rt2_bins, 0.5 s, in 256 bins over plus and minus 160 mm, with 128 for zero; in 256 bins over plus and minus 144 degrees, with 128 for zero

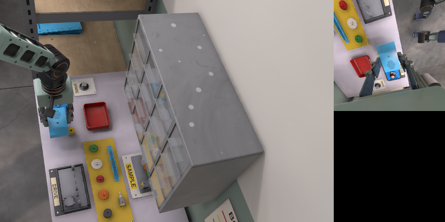R 466 151 85, 1 1 -100, -99 -16 -1, 56. Base. Camera 519 -436 1059, 26 52 -81, 97 -13 22

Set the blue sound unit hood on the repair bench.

0 129 80 98 128 128 128 170 128 128 128
